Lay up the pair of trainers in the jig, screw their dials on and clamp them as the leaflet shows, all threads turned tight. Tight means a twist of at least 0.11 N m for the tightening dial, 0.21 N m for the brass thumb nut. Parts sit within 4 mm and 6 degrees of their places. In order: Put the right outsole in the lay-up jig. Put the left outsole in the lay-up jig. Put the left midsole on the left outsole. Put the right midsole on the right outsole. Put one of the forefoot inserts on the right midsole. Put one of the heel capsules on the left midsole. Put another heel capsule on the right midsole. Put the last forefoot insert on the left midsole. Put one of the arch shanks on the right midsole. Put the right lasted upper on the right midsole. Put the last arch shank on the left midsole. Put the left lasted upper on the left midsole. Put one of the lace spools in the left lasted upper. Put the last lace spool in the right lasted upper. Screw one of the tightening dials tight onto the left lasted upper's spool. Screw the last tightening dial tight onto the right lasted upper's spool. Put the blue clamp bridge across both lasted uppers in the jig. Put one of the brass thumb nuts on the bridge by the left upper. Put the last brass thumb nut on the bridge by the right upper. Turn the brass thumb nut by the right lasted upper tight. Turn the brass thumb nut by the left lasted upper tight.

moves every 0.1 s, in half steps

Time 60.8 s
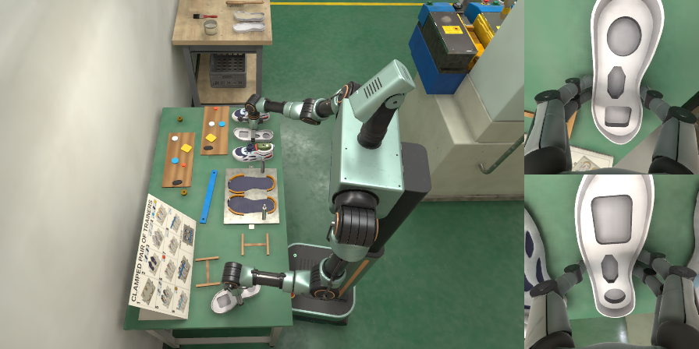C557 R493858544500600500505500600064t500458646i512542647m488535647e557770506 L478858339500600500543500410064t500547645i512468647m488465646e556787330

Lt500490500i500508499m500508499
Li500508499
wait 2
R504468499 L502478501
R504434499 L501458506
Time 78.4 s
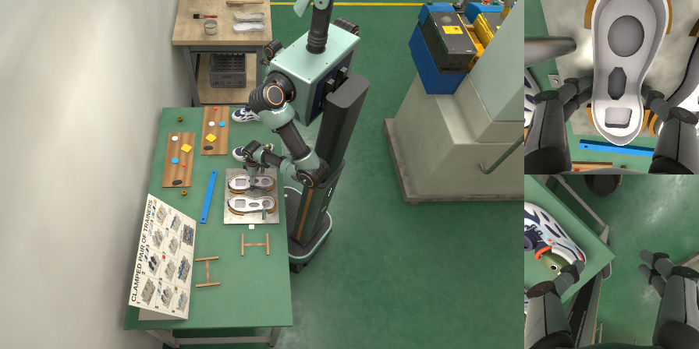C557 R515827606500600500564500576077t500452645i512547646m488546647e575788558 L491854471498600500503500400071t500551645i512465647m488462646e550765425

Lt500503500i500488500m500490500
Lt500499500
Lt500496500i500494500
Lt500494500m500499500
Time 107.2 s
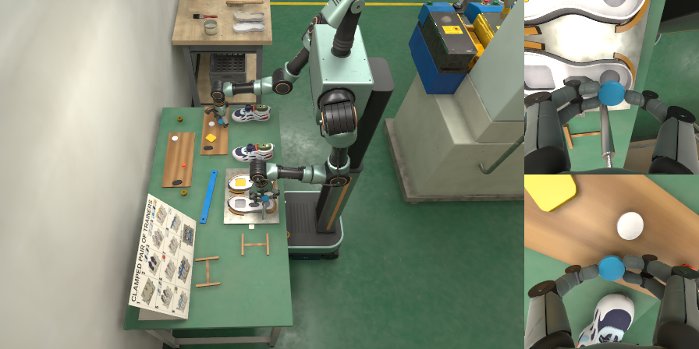C557 R449856564500600500448500585029t500475629i512522630m488522630e527779562 L508843439515599500599485503030t500525629i512478630m488478630e579787440

hold
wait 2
L506520499
L510540500
L510542500
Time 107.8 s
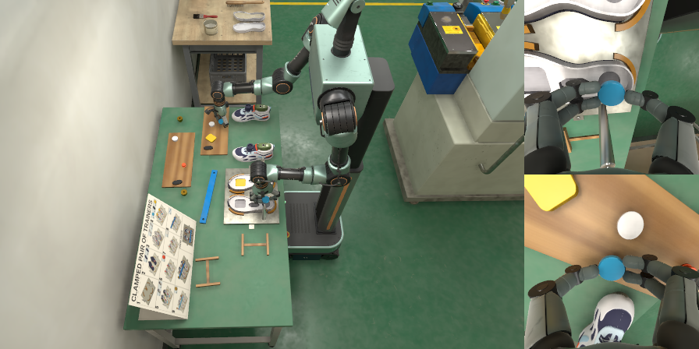C557 R449856564500600500448500585029t500475629i512522630m488522630e527779562 L509847439516599500599484503030t500525629i512478630m488478630e579787440

L504528501
L502522500500500500500
L502520500
L502512500
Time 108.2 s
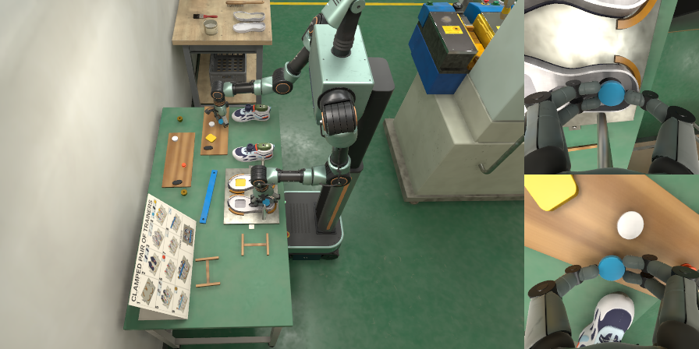C557 R449856564500600500448500585029t500475629i512522630m488522630e527779562 L509853439516599500599484503030t500525629i512478630m488478630e579787440

hold
hold
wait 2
Lt500499500
Lt500500501i500501500m500501500
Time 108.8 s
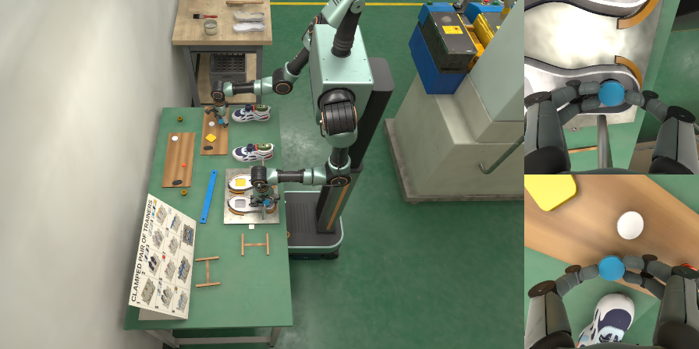C557 R449856564500600500448500585029t500475629i512522630m488522630e527779562 L509854439516599500599484503030t500525629i512478630m488479630e579787440

Lt500502500i500498500m500498500
Lt500503499i500497500m500497500
Li500497500m500497500
Lt500501500m500497500
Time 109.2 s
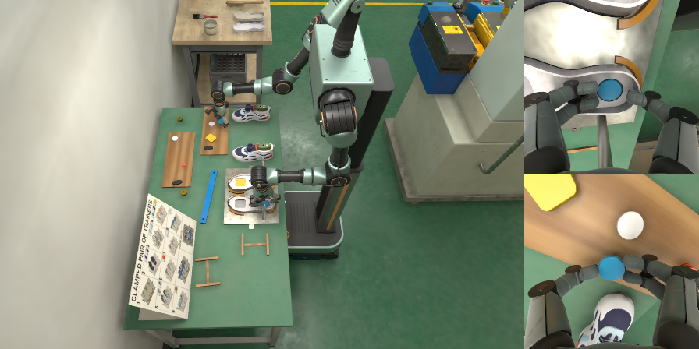C557 R449856564500600500448500585029t500475629i512522630m488522630e527779562 L509854439516599500599484503035t500528629i512476630m488476630e579787440

Li500498500
hold
L502486500
L502466500
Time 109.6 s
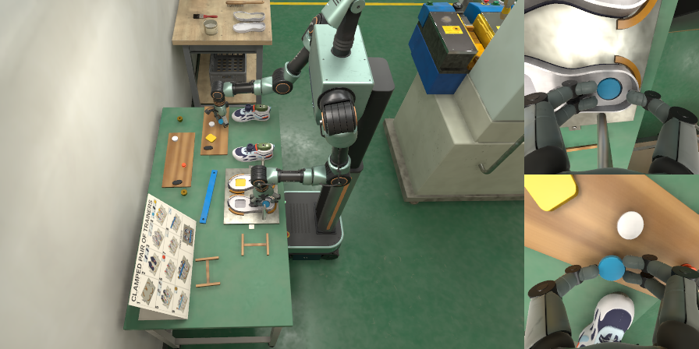C557 R449856564500600500448500585029t500475629i512522630m488522630e527779562 L509852439516599500599484503037t500528629i512474630m488474630e579787440

L502452500
L502448500
L502462500
hold
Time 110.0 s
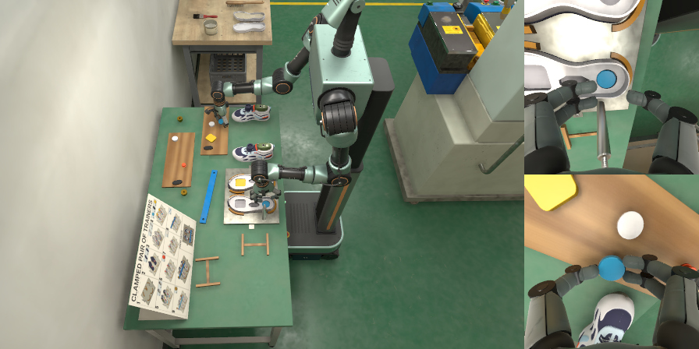C557 R449856564500600500448500585029t500475629i512522630m488522630e527779562 L509843439516599500599484502037t500528629i512474630m488474630e580787440

hold
hold
R524480496499494502500 L502482500501500504500
R551458490499490504500 L502464501501500506500
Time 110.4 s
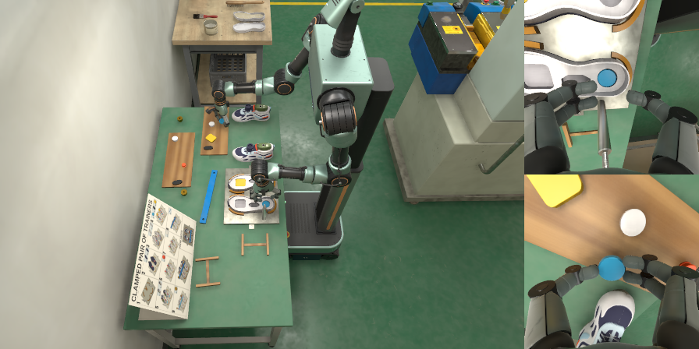C557 R451853563499600500446500584029t500475629i512522630m488522630e529780562 L509841439514599501599486502037t500528629i512474630m488474630e580787439

R577442486501486504500 L504446501500500510500
R590432482501484504500 L506436501499500515500
R597426483501482504500 L506432499499500515500
R596426481499482504500 L502438500499500513500
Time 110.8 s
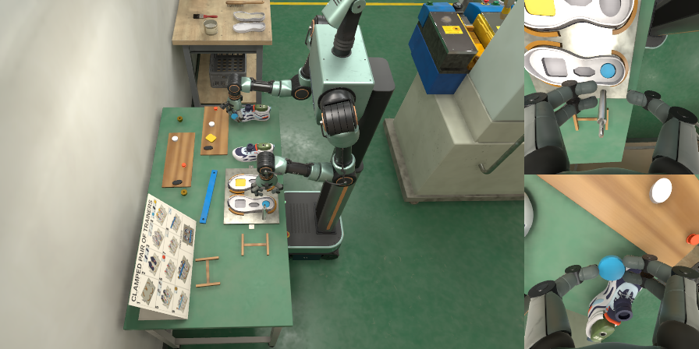C557 R469839560495600500437497577029t500475629i512522630m488522630e549787561 L509828439505600500600495502037t500528629i512474630m488474630e584786440

R596426479499482504500 L500450500500500510500
R594426481501482504500 L500464500499500506500
R598424480503482503500 L502478500499500504500
R594428481501482504500
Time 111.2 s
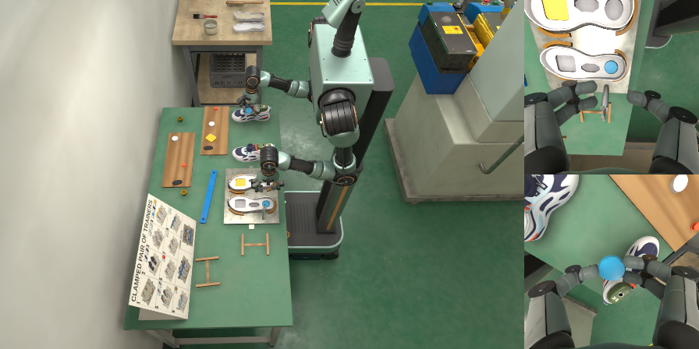C557 R486826557491600500429494570029t500475629i512522630m488522630e568788557 L509822439500600500600500502037t500528629i512474630m488474630e585786440

R583438484501484504500
R559456490500490502500
R534474494500494500500
hold
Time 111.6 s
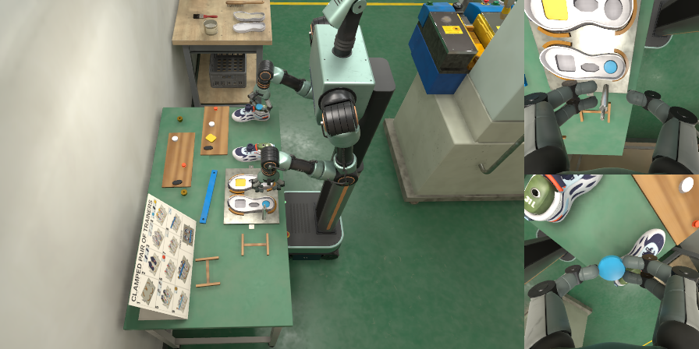C557 R499816554489599499423492563029t500475629i512522630m488522630e580786551 L509822439500600500600500502037t500528629i512474630m488474630e585786440

hold
hold
hold
L502498500
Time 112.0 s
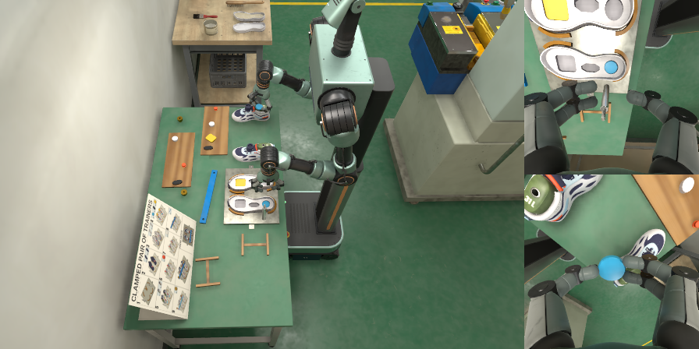C557 R499816554489599499423492563029t500475629i512522630m488522630e579786550 L509822439500600500600500502037t500528629i512474630m488474630e585786440

hold
R503500497
hold
hold
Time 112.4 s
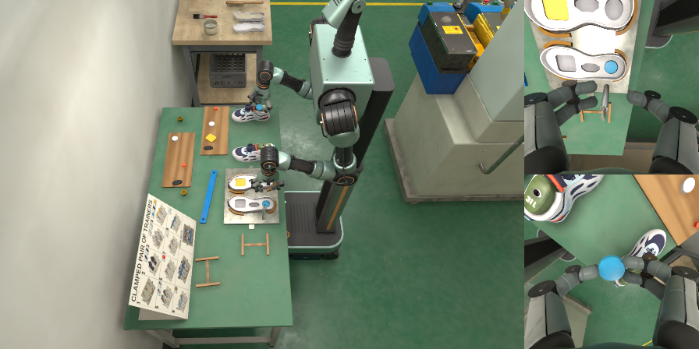C557 R499816554489599499423492563029t500475629i512522630m488522630e580786549 L509822439500600500600500502037t500528629i512474630m488474630e585786440

hold
B500501502
B498503510
B496505522
B494508535
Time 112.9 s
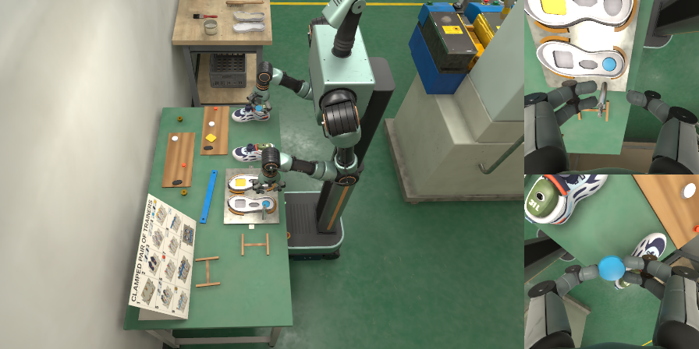C557 R498816551489599499421492561029t500475629i512522630m488522630e579786548 L511822436500600500600500505037t500528629i512474630m488474630e588786439

R503496497 B492512547
B490515557
B488517566
B487518572
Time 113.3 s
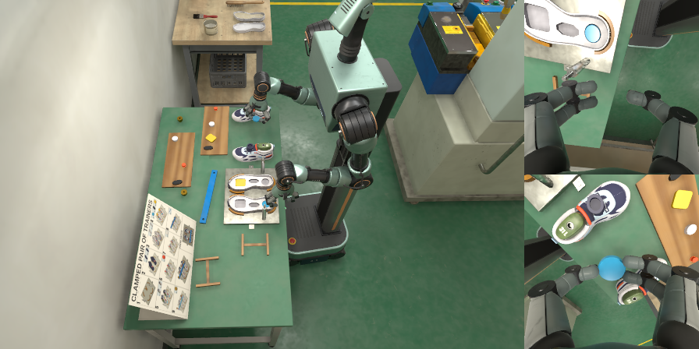C557 R495816531490599497412492548029t500475629i512522630m488522630e575786542 L526822420500600500598500521037t500528629i512474630m488474630e601786435

B485519578
B485519578
B485519579
B486519579
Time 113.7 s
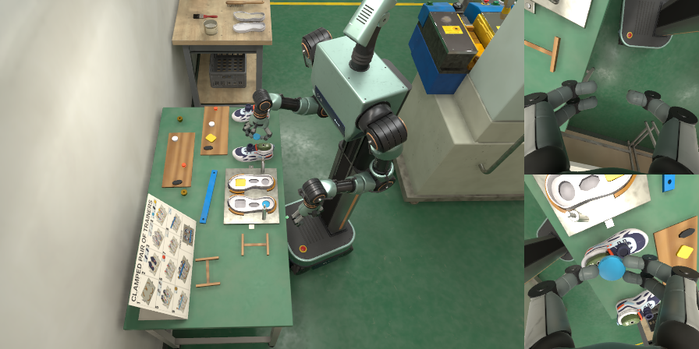C557 R497816503491599495404492526029t500475629i512522630m488522630e572786532 L553822402500600500590500543037t500528629i512474630m488474630e622786434

B486517574
B488516567
B489515560
B491513550
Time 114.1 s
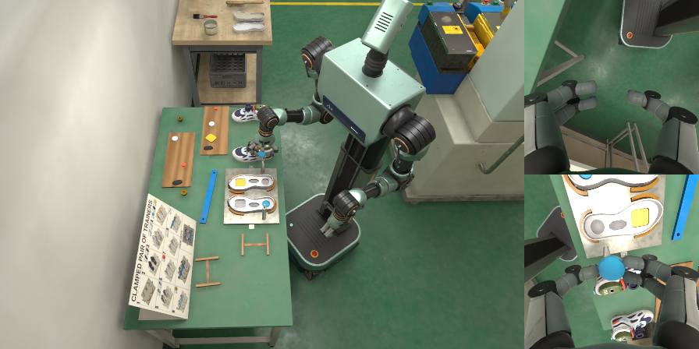C557 R503816481491599494401492509029t500475629i512522630m488522630e571786522 L576822392500600500581500558037t500528629i512474630m488474630e640786437

B493510538
B496506527
B498503514
hold
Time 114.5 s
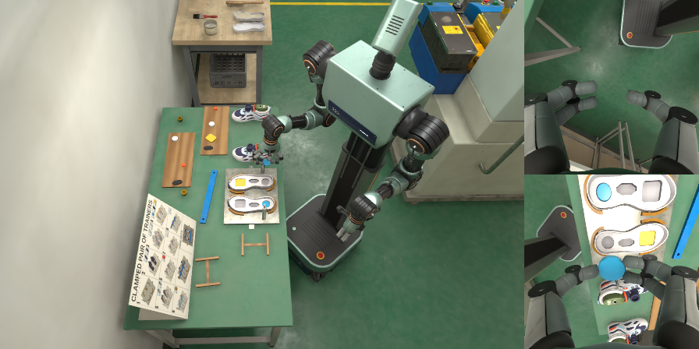C557 R508816469492599493400492498029t500475629i512522630m488522630e572786518 L590822388500600500575500567037t500528629i512474630m488474630e647786439

hold
hold
hold
hold
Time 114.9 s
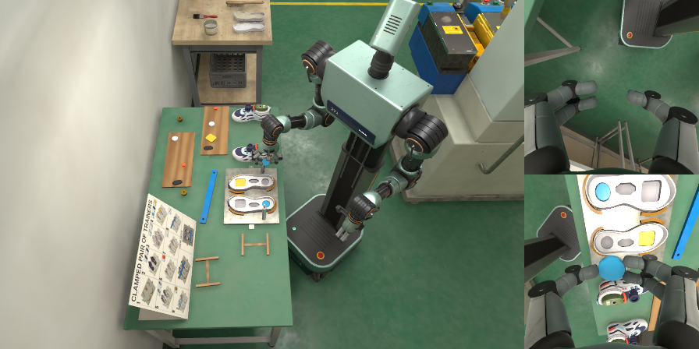C557 R507816470492599493400492498029t500475629i512522630m488522630e572786519 L589822389500600500575500567037t500528629i512474630m488474630e647786439

R502528501502500493500
R500564500504500485500
R496594501507500476500
R496606501508498473500
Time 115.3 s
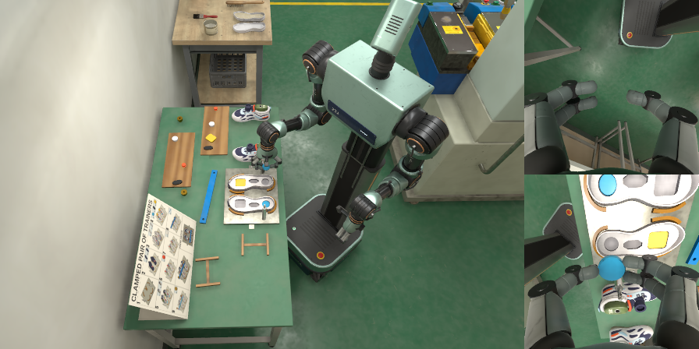C557 R508828470502600496400502498029t500475629i512522630m488522630e565787522 L590822389500600500575500567037t500528629i512474630m488474630e647786439

R496596501508498475500
R500566500504500483500
R502534500502500491500
hold
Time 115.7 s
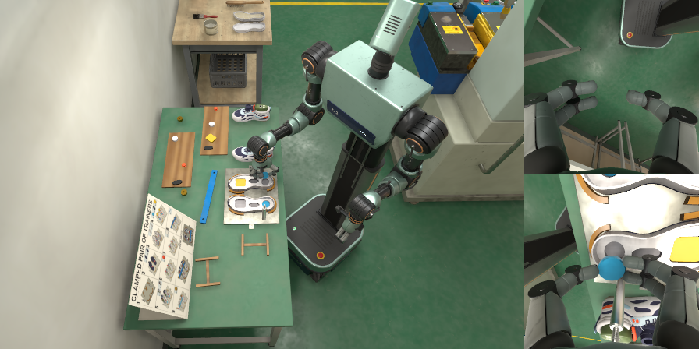C557 R507843470516599500401516498029t500475629i512522630m488522630e558788522 L589822389500600500575500567037t500528629i512474630m488474630e647786439

hold
R503498503
hold
hold
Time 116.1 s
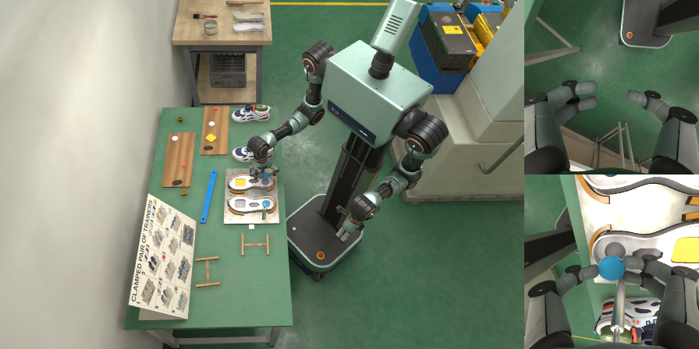C557 R508843470516599500401516498029t500475629i512522630m488522630e558788522 L590822389500600500575500567037t500528629i512474630m488474630e647786439

hold
R503520497
R507542494
R507542494
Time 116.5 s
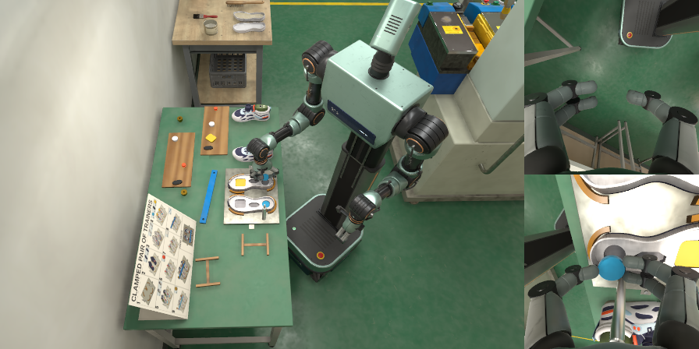C557 R508848469516599500401516498029t500475629i512522630m488522630e559788521 L590822389500600500575500567037t500528629i512474630m488474630e647786439

R502530500
R500522502
R500518502
R502512501
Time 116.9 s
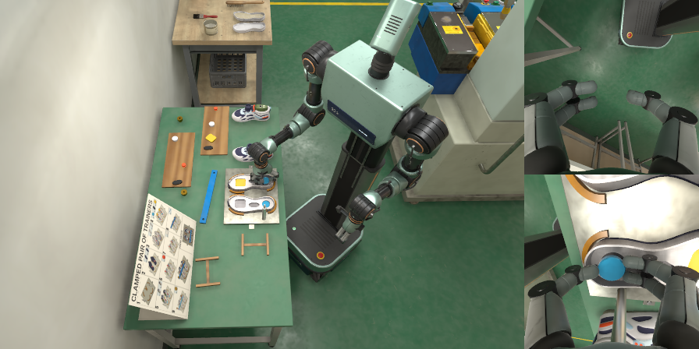C557 R508853469516599501401516498029t500475629i512522630m488522630e559788521 L590822389500600500575500567037t500528629i512474630m488474630e647786439

hold
hold
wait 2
Rt500501500i500497499m500497499
Ri500498499m500499499
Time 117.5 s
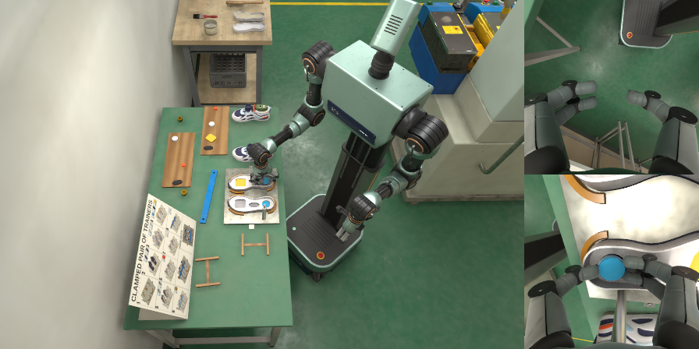C557 R508854469516599500401516498029t500475629i512522630m488522630e559788521 L590822389500600500575500567037t500528629i512474630m488474630e647786439

Rt500501500i500500501m500500501
Rt500499500i500502500m500502500
Rt500497500i500503500m500503500
hold
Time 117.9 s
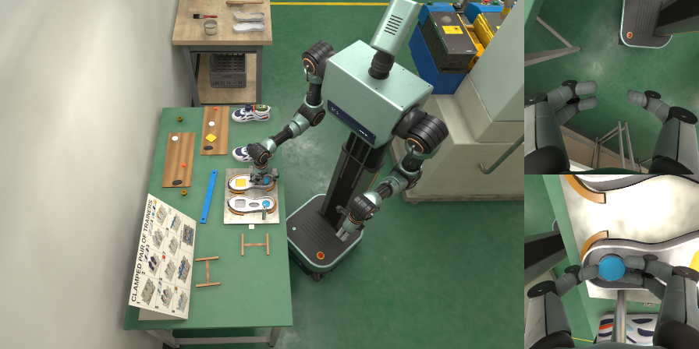C557 R508854469516599500401516498032t500474629i512523631m488523631e559788521 L590822389500600500575500567037t500528629i512474630m488474630e647786439

Ri500502500m500502500
Rt500498500
Rt500498500
R502486501
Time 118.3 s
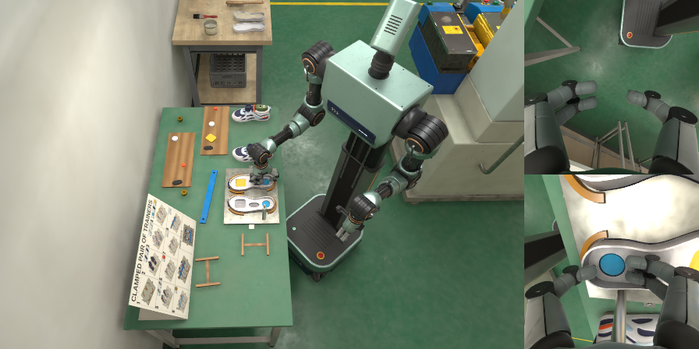C557 R508854469516599500401516498035t500473628i512525630m488525630e559788521 L590822389500600500575500567037t500528629i512474630m488474630e647786439

R500464502t500498501
R500450500t500500501i500501500
R500450500m500501500
R502462500t500501500
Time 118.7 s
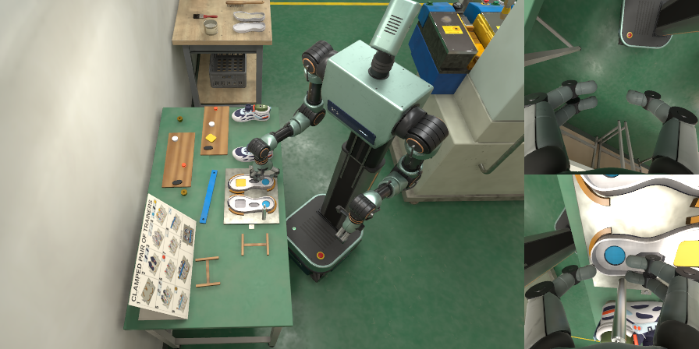C557 R508845469515599500401515498037t500472629i512526631m488526630e559788521 L590822389500600500575500567037t500528629i512474630m488474630e647786439

Rt500501500
hold
R500498502
hold
R498486507501510504500t500493502i500507502m500507502
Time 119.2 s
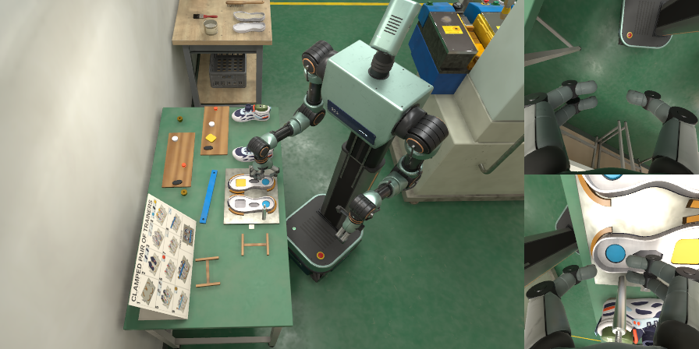C557 R508843469515599500401515498036t500473629i512526631m488526630e559788521 L590822389500600500575500567037t500528629i512474630m488474630e647786439

R491464513503526514500
R471454534505548519500
R445460561505570519500t500498500i500503500
R423478580503580514500m500501500
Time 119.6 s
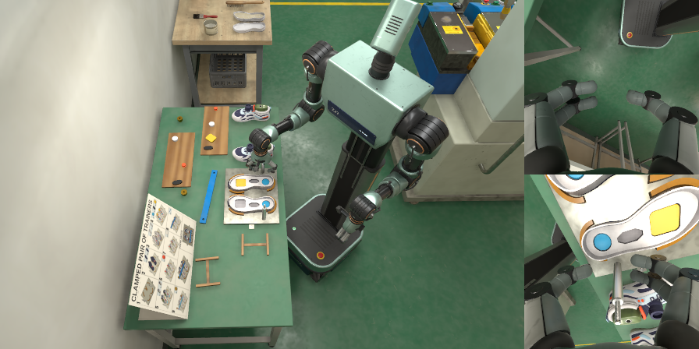C557 R502836475504600500405504530049t500466631i512532632m488532632e556787530 L590822388500600500575500567037t500528629i512474630m488474630e647786439

R414496589502582508500
R411508591501580504500
R410514589500576502500
R414514587500574502500
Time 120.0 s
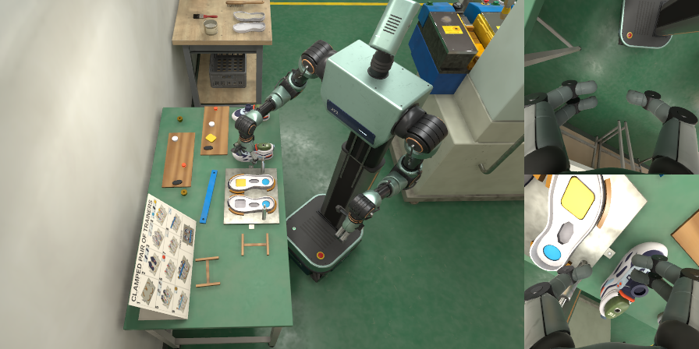C557 R483837494501600500435500576050t500466631i512533632m488533632e535776553 L589822389500600500575500567037t500528629i512474630m488474630e647786439

R414514589500576502500
R416514586498576500500
R414516587498574500500
R412516587500574502500
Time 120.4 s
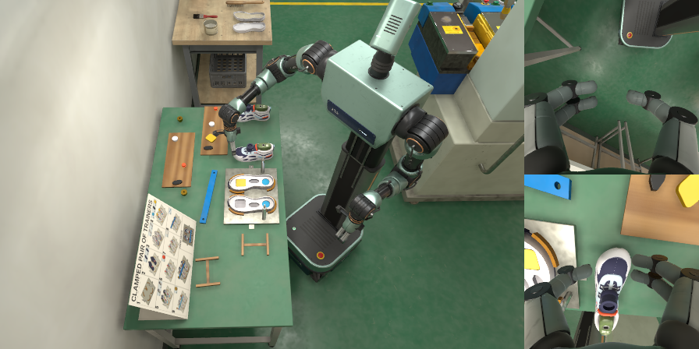C557 R464840512501600500485500599050t500466631i512533632m488533632e520762564 L590822389500600500575500567037t500528629i512474630m488474630e647786439

R414516587500572502500
R414514587500574502500
R416514586500574502500
R426512576502564501500
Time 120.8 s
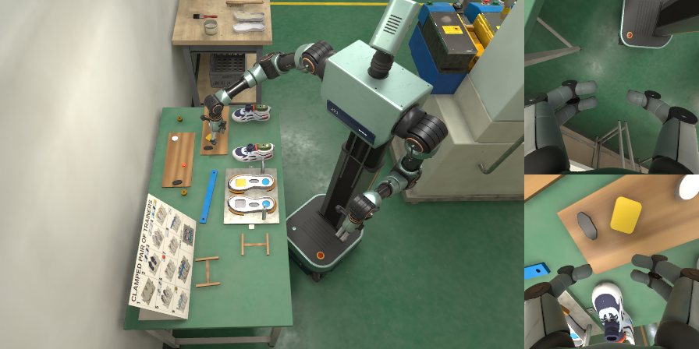C557 R445844530500600499538500593050t500466631i512533632m488533632e513758563 L589822389500600500575500567037t500528629i512474630m488474630e647786439

R443510561502552500500
R468506537500532502500
R486500518
hold
